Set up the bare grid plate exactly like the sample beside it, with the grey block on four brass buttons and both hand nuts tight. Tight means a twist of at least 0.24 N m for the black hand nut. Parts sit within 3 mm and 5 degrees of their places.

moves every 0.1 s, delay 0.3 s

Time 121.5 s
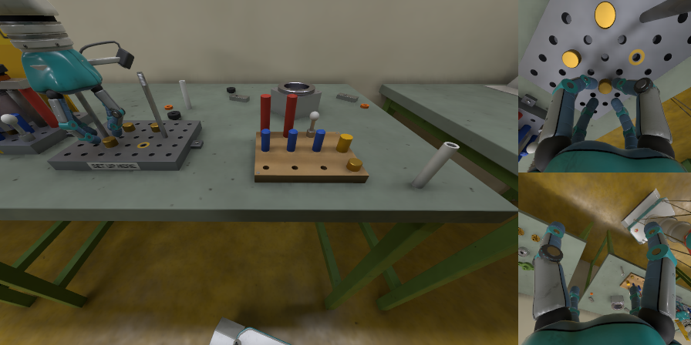C541 R623461252500600500405500531126t500427623i572500623m500572623r428500623e636441189 L426539323500600500600500499034t500524623i523500623m500477623r476500623e368466288

L509449498500501500500
L525466496500505500500
L542485493500509500500
L550501493499511500500e529515539
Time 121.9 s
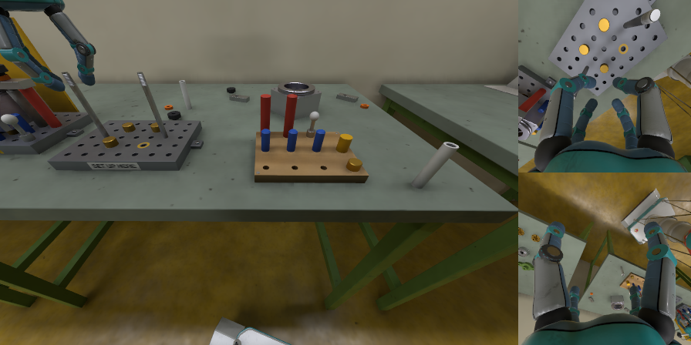C541 R623461252500600500405500531126t500427623i572500623m500572623r428500623e636441189 L428517323500600500600500499036t500525623i525500623m500475623r475500623e367457284

L551509493500511500500
L551513491500510500500
L551514491500510499500
L551514492500510499500
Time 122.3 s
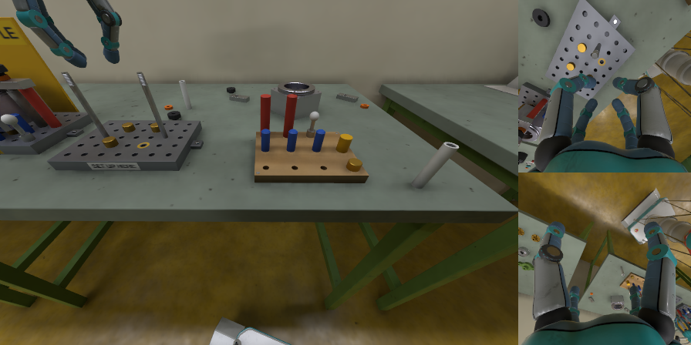C541 R623461252500600500405500531126t500427623i572500623m500572623r428500623e636441189 L446512321500600500599500485036t500525623i525500623m500475623r475500623e375459296

L551513492500510500500
L551513491500510500500
L551513491500510500500
L550513492500510499500
